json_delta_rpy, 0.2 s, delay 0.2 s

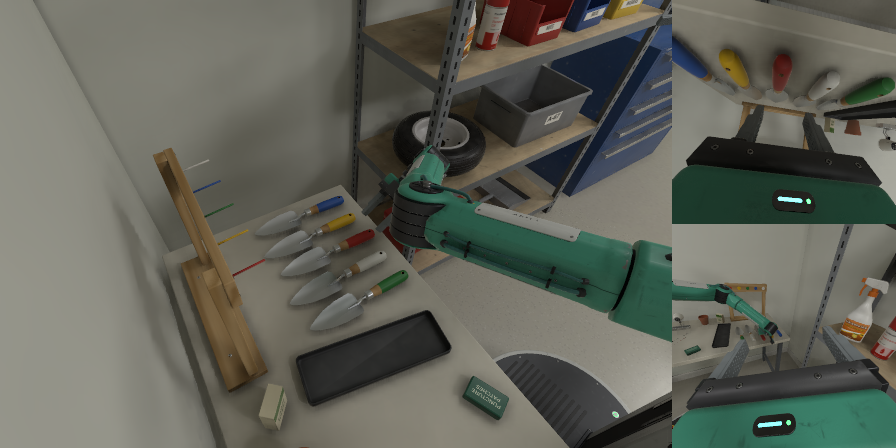R 404 -351 493, 59 80 -11, 79 -54 29, 110. L 672 247 91, 12 80 -59, -99 14 -1, 58. Camera 186 746 845, 53 -40 -75, -61 -79 -1

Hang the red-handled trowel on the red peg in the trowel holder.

{"left": {"position": {"x": 4.5, "y": 3.5, "z": -9.1}, "rotation": {"roll": 0.0, "pitch": 0.0, "yaw": -0.2}}}
